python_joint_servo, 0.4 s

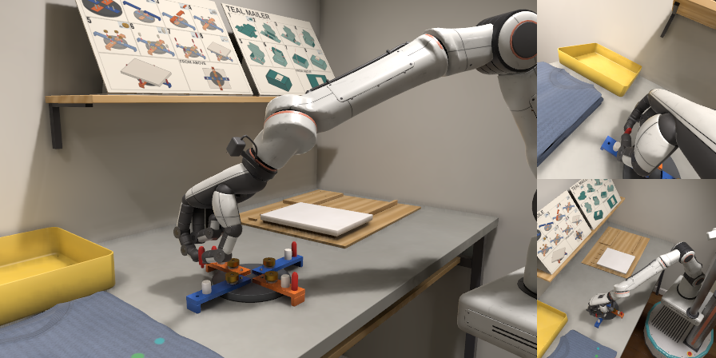R joints -65 25 90 -43 39 64, 398 644 73, -8 23 -97, 95 32 -1, 0, tips 24 53 154, 26 79 157, 9 64 88, -15 61 79, -32 60 72. Torso joints 368. Base. Camera -278 972 358, 81 -56 -18, -57 -82 0
arm.servo_j([-1.140, 0.439, 1.569, -0.747, 0.689, 1.111])
arm.gripper.move(0.000)
arm.move_thumb(0.024, 0.053, 0.154)
arm.move_index(0.026, 0.079, 0.157)
arm.move_middle(0.009, 0.064, 0.088)
arm.move_ring(-0.015, 0.061, 0.079)
arm.move_little(-0.032, 0.060, 0.072)
torso.move(0.368)
base.move(0.000, 0.000, 0.000)

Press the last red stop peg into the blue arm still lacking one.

arm.servo_j([-1.177, 0.498, 1.565, -0.796, 0.635, 1.211])
arm.move_thumb(0.029, 0.076, 0.141)
arm.move_index(0.031, 0.056, 0.142)
arm.move_little(-0.031, 0.059, 0.072)
